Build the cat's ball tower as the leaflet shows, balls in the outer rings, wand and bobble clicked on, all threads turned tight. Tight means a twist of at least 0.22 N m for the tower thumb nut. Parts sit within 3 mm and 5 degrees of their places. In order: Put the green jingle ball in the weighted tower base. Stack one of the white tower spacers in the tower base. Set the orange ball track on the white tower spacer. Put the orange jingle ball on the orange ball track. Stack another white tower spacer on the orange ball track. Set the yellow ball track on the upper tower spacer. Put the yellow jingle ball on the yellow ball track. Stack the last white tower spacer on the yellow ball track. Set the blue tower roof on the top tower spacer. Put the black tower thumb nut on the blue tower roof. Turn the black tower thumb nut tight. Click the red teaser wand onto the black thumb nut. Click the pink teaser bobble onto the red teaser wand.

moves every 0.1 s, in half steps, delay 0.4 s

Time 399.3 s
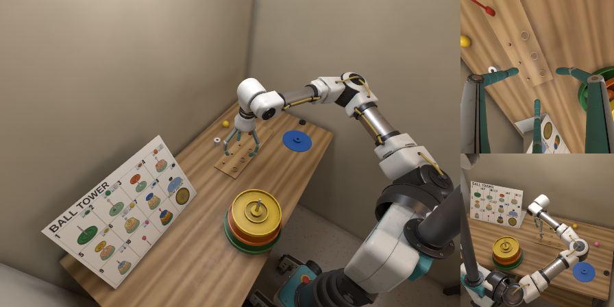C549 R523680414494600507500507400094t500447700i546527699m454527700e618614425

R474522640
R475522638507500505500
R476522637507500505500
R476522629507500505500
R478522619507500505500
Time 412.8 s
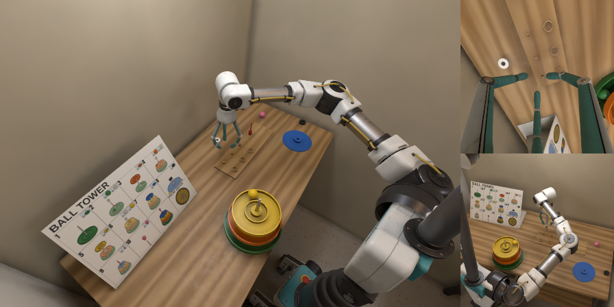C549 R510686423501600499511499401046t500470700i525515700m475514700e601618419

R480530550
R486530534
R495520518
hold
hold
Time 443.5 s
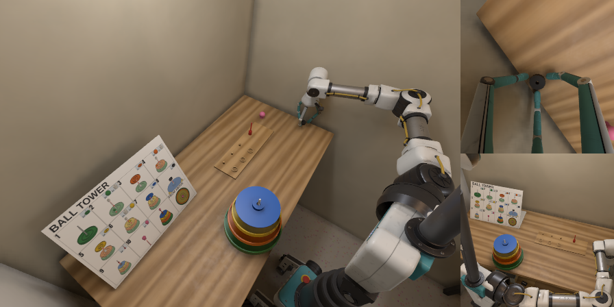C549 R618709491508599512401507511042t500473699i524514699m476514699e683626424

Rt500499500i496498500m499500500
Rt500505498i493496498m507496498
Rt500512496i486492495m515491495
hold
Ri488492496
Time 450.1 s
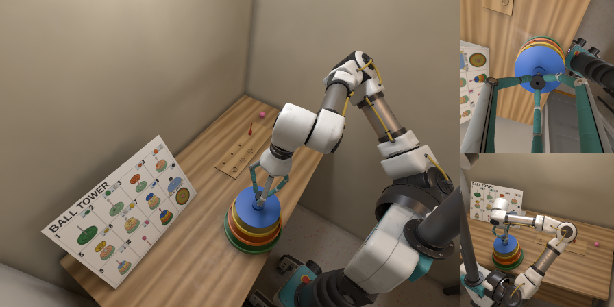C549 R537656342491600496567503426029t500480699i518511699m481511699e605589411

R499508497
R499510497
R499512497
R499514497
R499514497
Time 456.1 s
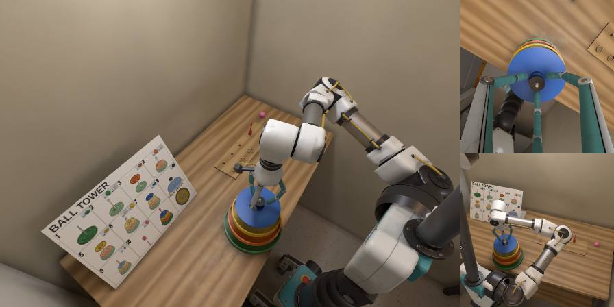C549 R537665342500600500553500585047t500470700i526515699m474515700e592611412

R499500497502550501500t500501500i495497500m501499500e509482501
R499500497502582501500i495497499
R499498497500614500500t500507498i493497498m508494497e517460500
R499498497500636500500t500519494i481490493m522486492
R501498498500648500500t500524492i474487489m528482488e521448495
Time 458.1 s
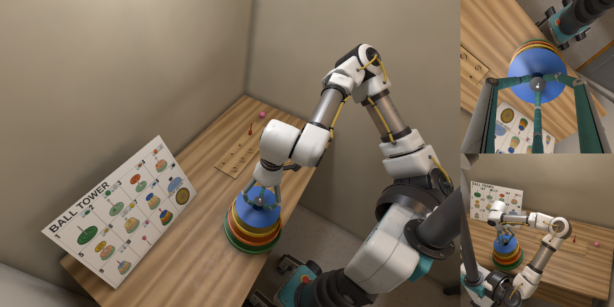C549 R537666342500600500459500409028t500481699i518510699m482513700e602580405

R498496499502654501500e522430440
R498496499500654500500
R497496501500652500500
R497496501500652500500e514456449
R497496501502652501500e510474468
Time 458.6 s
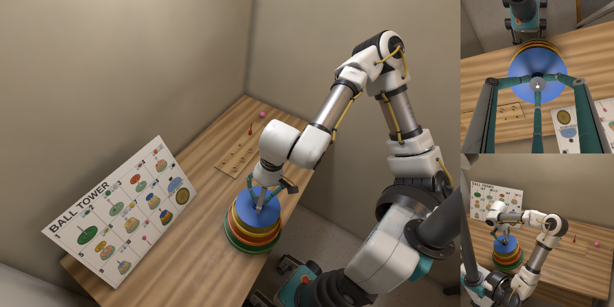C549 R537666342500600500401500489028t500481699i518510699m482512699e606568396

R500496500502652501500e504492488
R500494500500652500500e501498498
R500496500500652500500t500529489m537477482e504490488
R500496500500646500500
R500496500501608498500
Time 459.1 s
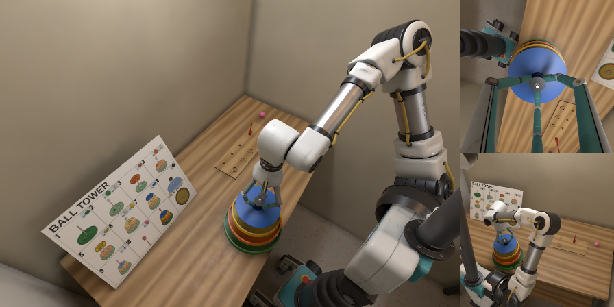C549 R537666342500600500440500580028t500480699i517510699m481511700e609557385

hold
hold
R503494499500508500500
hold
hold
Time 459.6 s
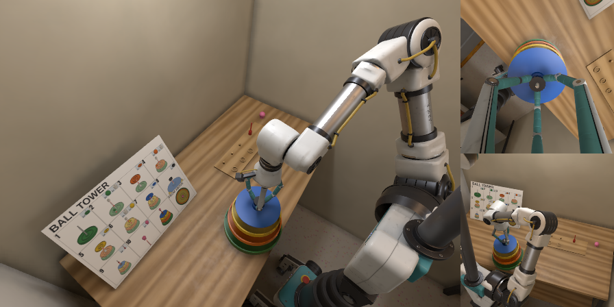C549 R536666342500600500524500597028t500481699i517510699m481511700e610554380

R503496499502496501500t500522493i472487489m529483488
R503494499502494501500t500507498i490495497m510494497
R503494499500490500500t500499500i501500500m499500500
R501494498500484500500t500499500i501501500m499501500
R502494497500470500500t500499500i501501500m499501500
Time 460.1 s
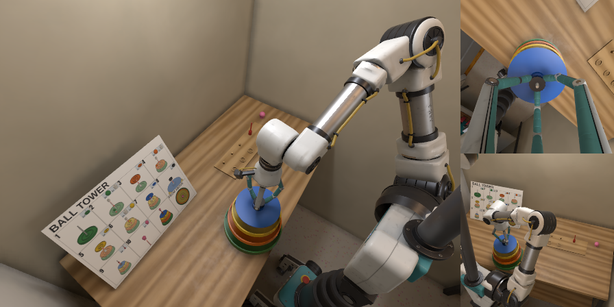C549 R536666342500600500535500594028t500480699i517510699m481511700e610553379

R502496497501452498500t500499500i502501500m499502500
R502498497501420498500t500495500i505503500m496503500e488534545
R502498497501390498500t500493500i506503500
R499498497500370500500t500495500
R499498497500360500500e484564569
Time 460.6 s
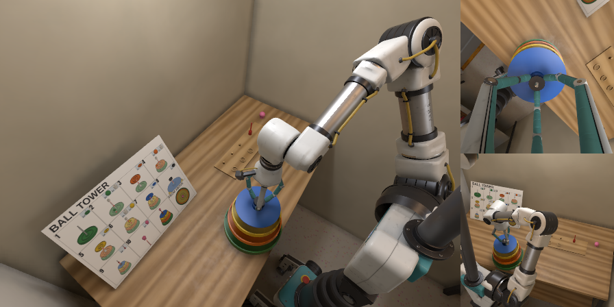C549 R537665342499600500525500597034t500477700i519511700m478512700e611554381

R499500497500358500500m500500499
R499498497500356500500t500501500e483564556
R499498497500356500500
R499498497500356500500
R501498498500356500500e481568545
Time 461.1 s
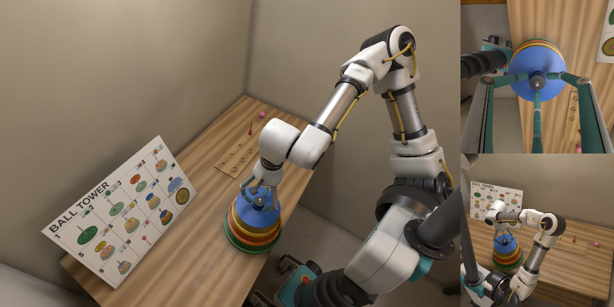C549 R537665342500600500450500586046t500470700i525515700m474515700e608563392

R501500498500354500500
R499498497500354500500e483558532
R499498497500354500500
R498498499501356498500
R499498497503356499500
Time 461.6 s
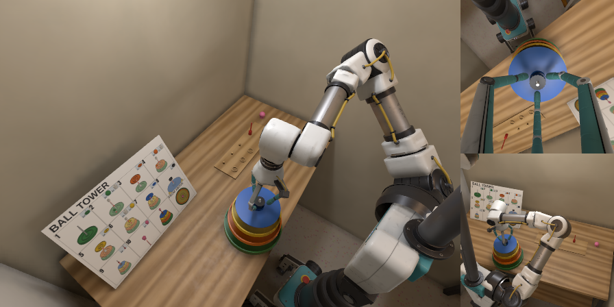C549 R537665342500600500400500506045t500471700i525515700m475515699e604576402

R498498499500356500500e482558522
R498498496500356500500
R499498497500356500500
R499500497502356501500e484556516
R499500497500354500500
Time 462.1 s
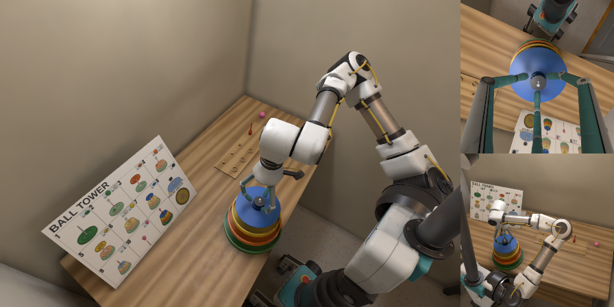C549 R537665342500600500441500420045t500471700i525515700m475515699e600588408

R498498496500354500500e483552510
R498498496501354498500
R498498496502356501500
R501498496502356501500e487550508
R501500496500356500500e495524504
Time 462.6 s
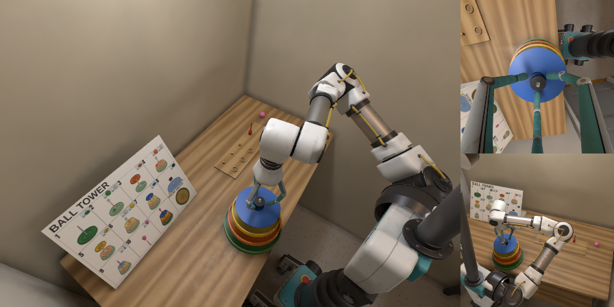C549 R537665343500600500525500403045t500471700i525515700m475515699e597598411

R501498496500356500500e499510502
R499498497500356500500
R499498497500354500500e493528503
R499500497500362500500
R501498496500398500500
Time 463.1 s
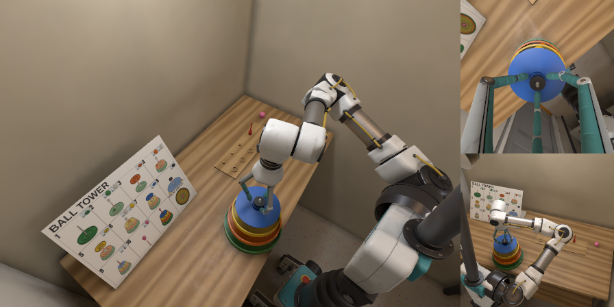C549 R537665342500600500595500468045t500471700i525515700m475515699e593608412

hold
R499498497
R499498497502492501500
hold
hold
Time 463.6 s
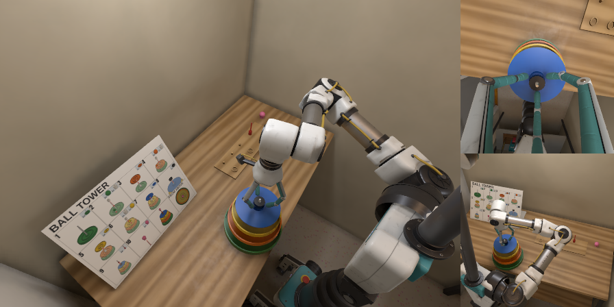C549 R537665342500600500580500560045t500471700i525515700m475515699e592612412

R499498497500504500500t500503500i497498500m502499500
R499498497500506500500t500505500i495497500m504498500
R499498497500512500500t500505500
R499498497500518500500t500505500i495497500m504498500
R499498497500532500500t500505500i495497500m504498500
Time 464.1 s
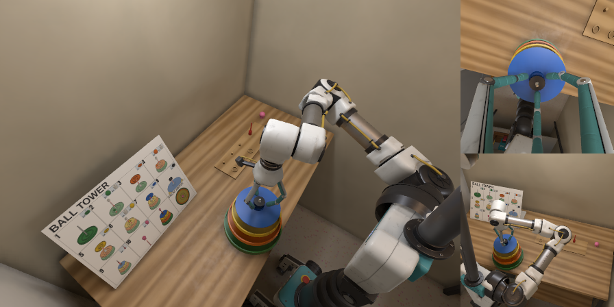C549 R537665342500600500576500565045t500471700i525515700m475515699e591613412

R499498497500550500500t500505500i495497500m504498500
R499498497500580500500t500506498i493496497m506496498
R499500497500608500500t500516494i479489492m519487493e516464501
R501500498500630500500t500526489i467482484m531480485
R501498498500640500500t500528489i463480482m534478483
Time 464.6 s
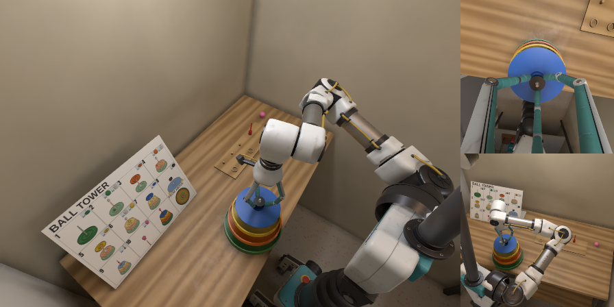C549 R537665342500600500581500558033t500478700i519511700m479513699e592612412

R501498498500644500500m534478484e521452498
R501496498500644500500i464480483
R499496497500644500500
R499498497500644500500e518450491
R499496497500644500500
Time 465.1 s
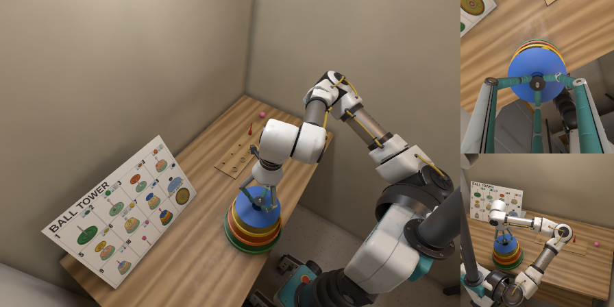C549 R537665342500600500598500482028t500481698i518510699m481512699e594606412

R499496497500644500500
R499496497500644500500e522446486
R499496497502644501500
R499496497502646501500
R499496497502646501500e522444479
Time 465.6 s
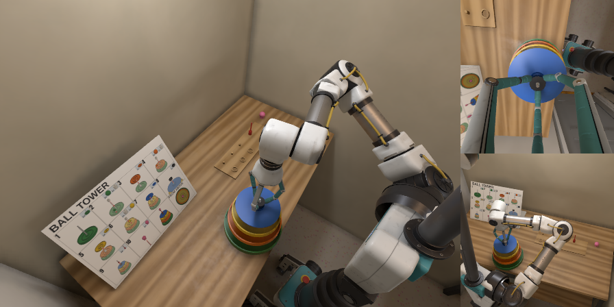C549 R537665342500600500548500413028t500481698i518510699m481513699e598596410

R498496499500646500500t500526490i463481483m533477484
R498496499500644500500e522440472
R498496499500644500500
R498496499502644501500e523436463
R498496499502644501500
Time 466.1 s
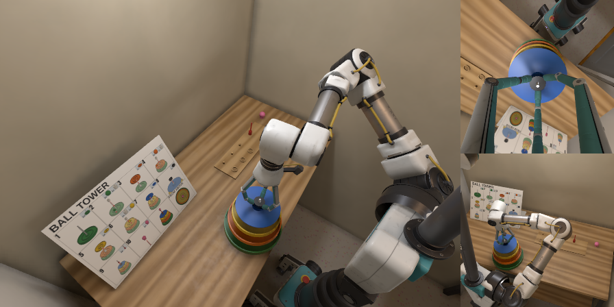C549 R537665342500600500445500416028t500481698i518510699m482513699e601585407

R498496499502644501500e522436454
R498496499500644500500i462482483m532477485
R498496499500646500500e523434446
R500496500500646500500
R500496500500646500500
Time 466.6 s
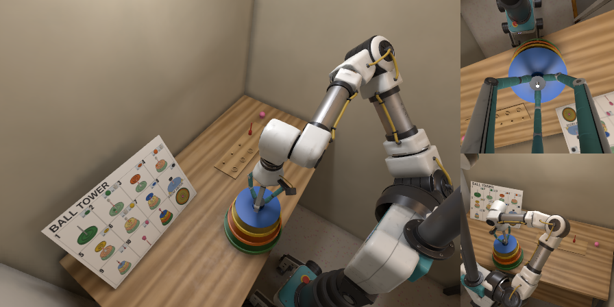C549 R537665342500600500400500499028t500480698i518510699m482512699e605573400

R500496500500644500500e513456450
R500496500500644500500m533479484e507474469
R500496500501644498500e505478472
R500496500501638498500
R501496498501602498500
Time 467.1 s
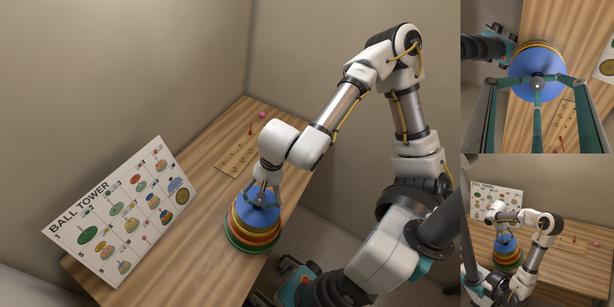C549 R537665342500600500436500577028t500480698i517510699m481511699e609560389

R501496498
Rt500527491i465481483m535480484
hold
hold
hold
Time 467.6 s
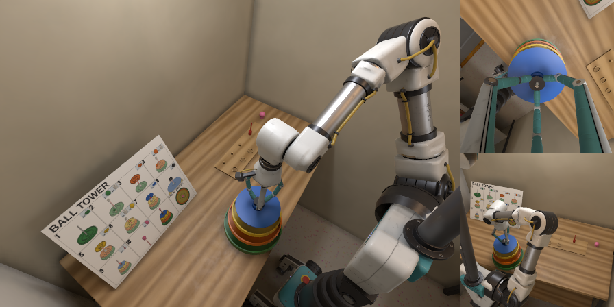C549 R536665342500600500528500596028t500480698i517511699m480511699e610554381

R501496498502498501500t500521493i473485488m527485489
R502496497502494501500t500507498i490495497m509495497
R502498497500492500500t500499500i500501500m499500500
R501498498500486500500t500499500i501501500m499501500
R501500498500472500500t500499500i501501500m499501500
R501500498500452500500t500498500i501501500m499501500
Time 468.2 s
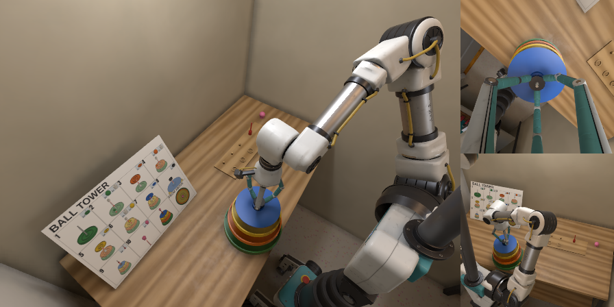C549 R536665342500600500533500594029t500479699i517510699m481511699e610553380

R502500497500420500500t500495500i506503500m496503500
R501500496500390500500t500494500e485550560
R499498497500370500500
R499498497500360500500
R499498497500358500500i501500500e481566562
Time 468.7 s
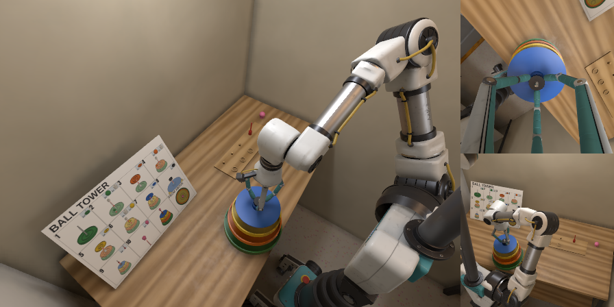C549 R537665342500600500520500598034t500476699i519512700m478512699e610555382

R501498498500356500500t500500501
R501498498500356500500
R499498497500356500500e484564547
R499500497500356500500
R499498497503356499500
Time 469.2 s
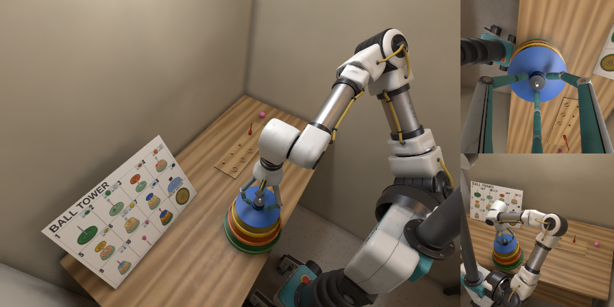C549 R537665342500600500441500581046t500470699i525515700m475514699e607566395

R501498496503356499500e483560535
R499498497500356500500
R498498499500356500500
R498500499500356500500e483560525
R498498499500354500500
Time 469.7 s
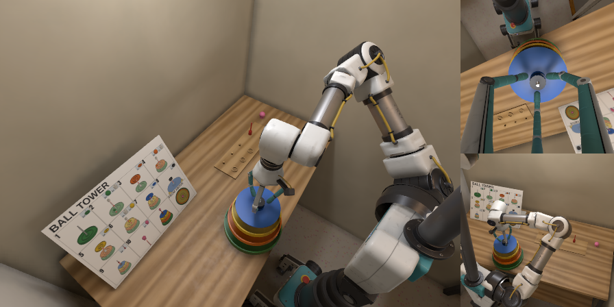C549 R537665342500600500401500486046t500470700i525515700m475514699e603578404

R499498497501354498500
R499498497501354498500e483552515
R499500497502356501500
R498498496500356500500
R498498496500356500500
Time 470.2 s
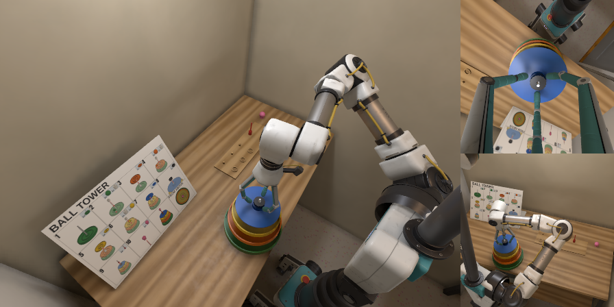C549 R537665342500600500449500414046t500470700i525515700m475514699e600590409

R498498496500356500500e483552507
R499500497502356501500
R501498496502354501500
R501500496500354500500e492526502
R498498496500354500500e497510501
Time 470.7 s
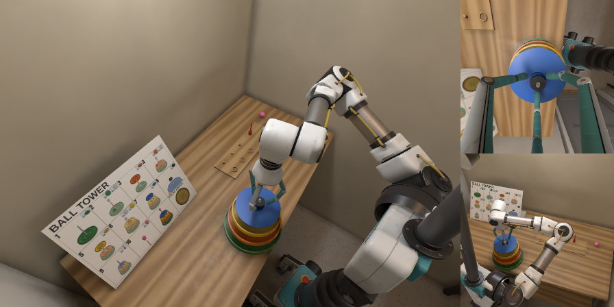C549 R537665343500600500552500415046t500470700i525515700m475514699e596601411

R499498497500356500500
R501498496502356501500
R501500496500362500500e489538502
R501498496500400500500
R501498496500442500500
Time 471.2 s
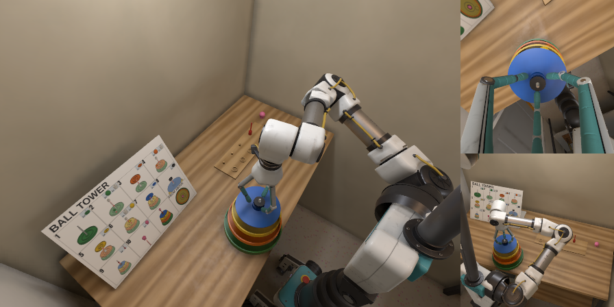C549 R536665342500600500600500497046t500470700i525515700m475514699e593608412

hold
R499498497
hold
hold
R499498497500502500500t500504500i497499500m502499501
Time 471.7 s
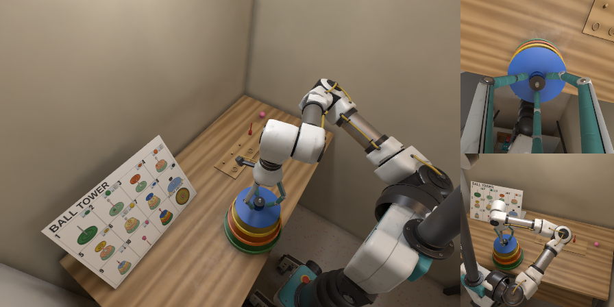C549 R537665342500600500577500564046t500470700i525515700m475514699e592613412

R499498497500506500500t500506500i496497500m504498501
R499498497500512500500t500506500i496497500m504498500
R499498497500518500500t500506500i496497500m505497500
R499498497501532498500t500506500i495498500m505497500
R499498497501550498500t500501500i495498500m501500500
R501500498502580501500t500503499i498499499m503498499
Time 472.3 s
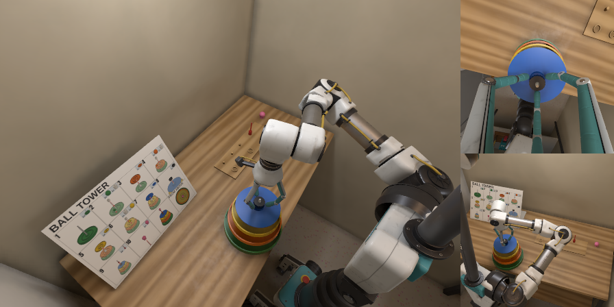C549 R537665342500600500576500565040t500474700i523513700m476514700e592613412

R501500498502608501500t500514495i485492494m516490494
R501500498500630500500t500522492i475486490m526482489e519460501
R501498498500640500500t500522492i474487490m526482489
R501498498500644500500m525481489
R501498498500644500500i474489490m525480489e521450495
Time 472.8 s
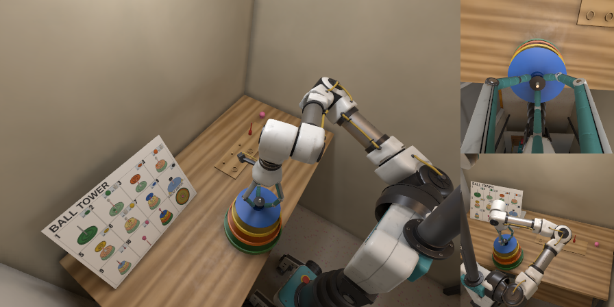C549 R536665342500600500590500543033t500478700i519511700m479513700e592611412

R499498497500644500500
R499496497500644500500i474489490m525479489
R499496497500644500500e520448489
R499496497500644500500t500521493i472488489m526478488
R498496496502646501500t500524492i469486487m530475486
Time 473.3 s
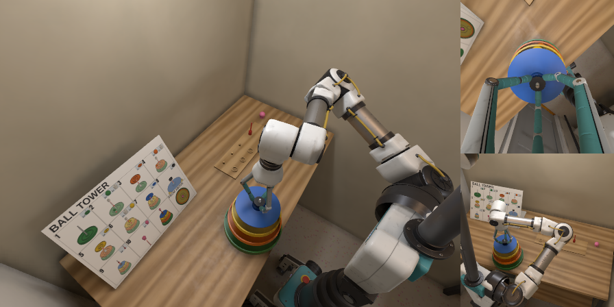C549 R537666343500600500589500454029t500481699i518509699m481514699e595602412

R498496496502646501500t500527490i465485485m533473483e521444483
R498498496502646501500t500528489i463484483m534472482
R497496498500644500500e523440477
R497496498500644500500
R496496499500644500500
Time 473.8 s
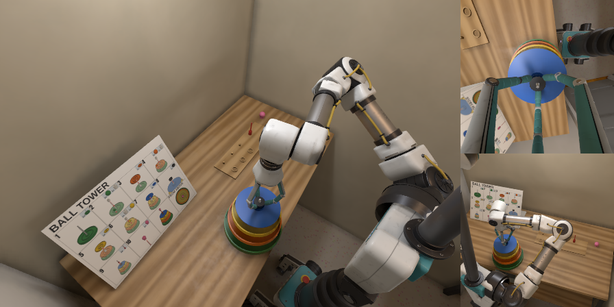C549 R537666342500600500511500401029t500481699i518509699m481514699e599592409

R497496498502646501500e521446473
R496496499502646501500i463485484m533471483e521440466
R497496501502644501500
R497496501502644501500e521438456
R499496502502644501500
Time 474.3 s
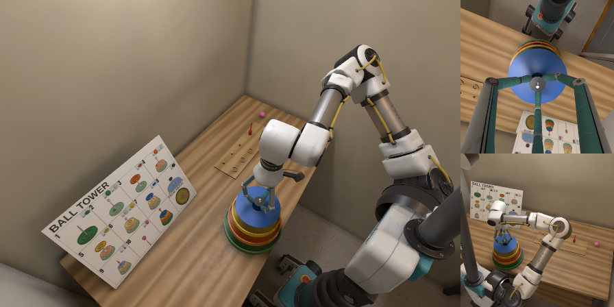C549 R537666342501600500424500436028t500481699i518509699m481513699e602580404

R499496502500646500500e523436446
R499496502500646500500i464486484
R501496503500646500500e520436433
R501496503502644501500e514450444
R502496501502644501500e511464459
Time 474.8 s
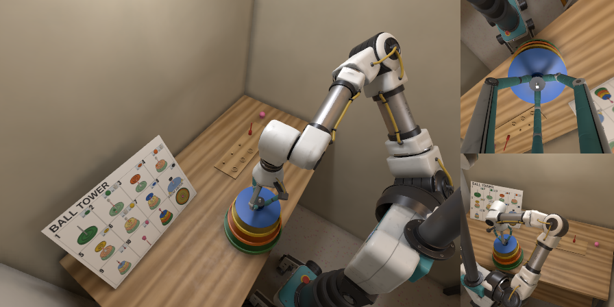C549 R537666341500600500404500528028t500480699i517509699m480512699e606568396

R502496501500644500500e505480475
R503496502500638500500
R504496501500602500500
hold
R504496498501524498500
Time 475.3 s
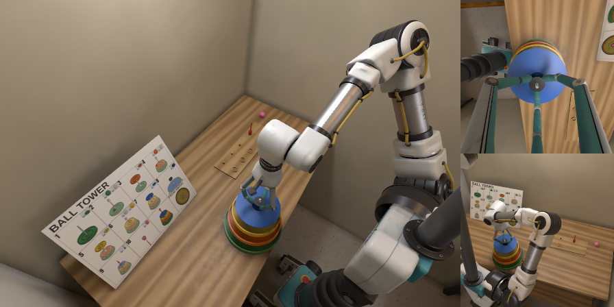C549 R536666342500600500471500596028t500480699i516510699m480512699e609557385

R504496498
hold
Ri467485485m536474482
R502498497500500500500
hold
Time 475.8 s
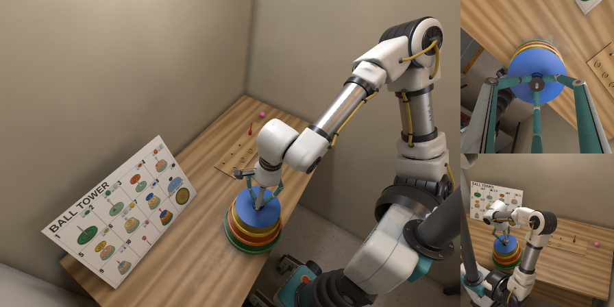C549 R536666342500600500533500594028t500480699i515510699m479511700e610553380

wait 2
R501498498500500500500
hold
Rt499528490i468484485m537475482
hold
Rt499527491i470485486m536477483
R502498497500498500500t500513497i485492495m518488494
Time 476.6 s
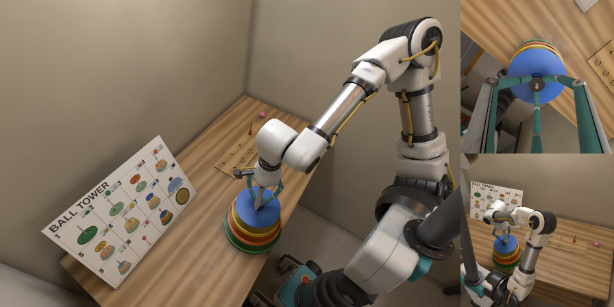C549 R536666342500600500535500594028t500480699i515510699m478511700e610553379

R505496496500494500500t500499500i500500501m500500501
R505496496500490500500i501501500m499500500
R505498496500486500500t500499499i501501499m499501499
R504500498500476500500t500499499i500501499m498501499
R502500497502462501500t500498500i501501499m497502500
R501500498502434501500t500494500i506503500m496503500
R501498496500402500500t500494501i507503500m498502500e490542554
R499498497500376500500t500496501i505502501m500501500
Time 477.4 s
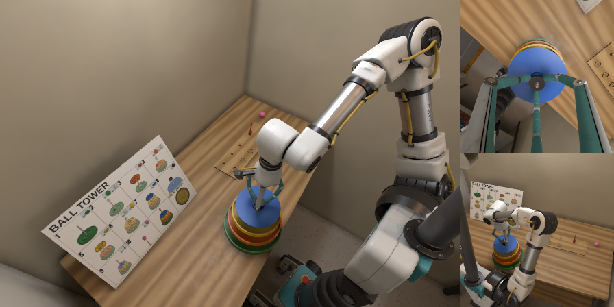C549 R536666342500600500531500595034t500477699i518512699m477511700e610554380

R499498497501364498500
R501498498501358498500e480566564
R499498497500356500500
R499498497500356500500e482566553
R499500497500356500500
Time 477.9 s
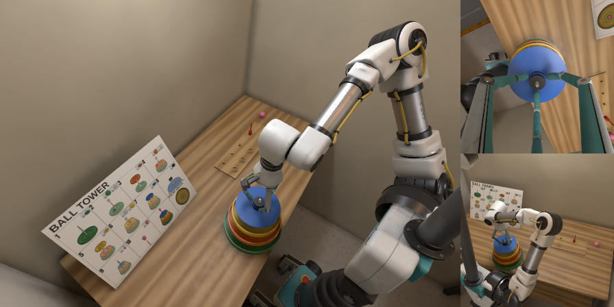C549 R537666342500600500483500599046t500471699i525515699m474514699e609560388

R500498500500356500500e484564545
R501498498500356500500
R501498498500354500500e483560535
R499500497500354500500
R498500499500354500500
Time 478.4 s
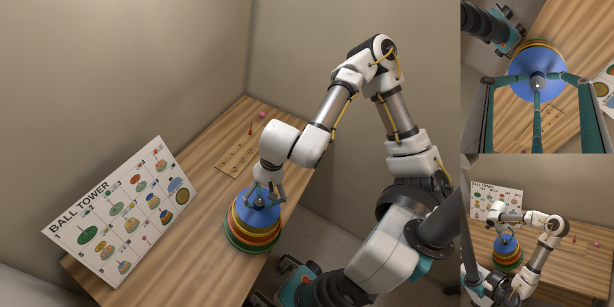C549 R537666342500600500409500541046t500470700i526515700m474514699e605573400

R498498499500356500500e482562526
R498498499502356501500
R499498497502356501500
R498498496502356501500e480554515
R498498496501356498500
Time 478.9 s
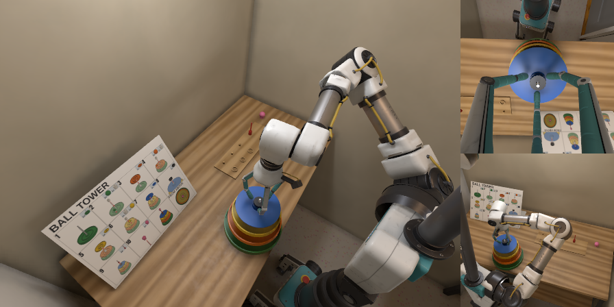C549 R537666342500600500411500455046t500470700i526515700m474514699e601585407

R498498496501354498500e482552512
R499500497501354498500
R499500497500354500500e486550510
R499498497500356500500
R499498494500356500500
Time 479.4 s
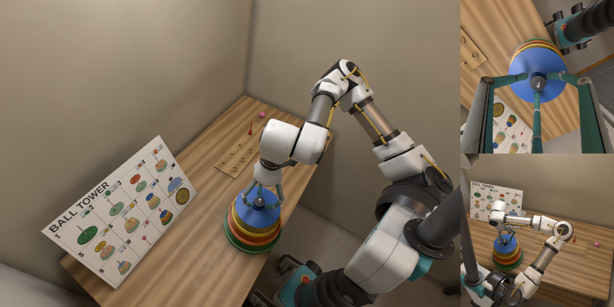C549 R537666342500600500498500400046t500470700i526515700m474514699e598596410

R499498494500356500500e488544506
R499500497500354500500e498516503
R499498497502354501500
R502498497502354501500e498518503
R501498496500356500500
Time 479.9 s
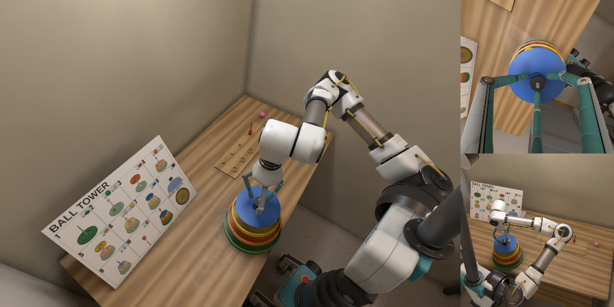C549 R537666342500600500583500444046t500470700i526515700m474514699e594606412

R499498497500382500500
R499498497500426500500
R501498496500464500500
R501498496
hold
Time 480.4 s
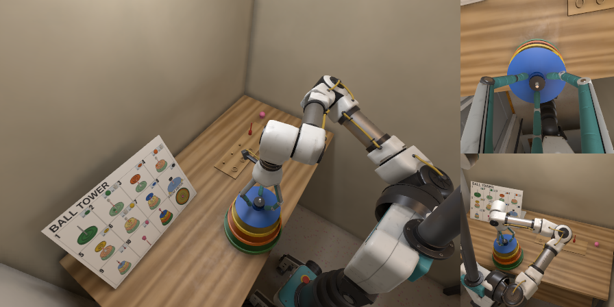C549 R537666342500600500592500538046t500470700i526515700m474514699e592610412

hold
Rt500501500i499499500m501500500
R499498497500504500500t500506500i496497500m505498500
R499498497500506500500i496497500
R499498497500512500500t500506500i495497500m504498500
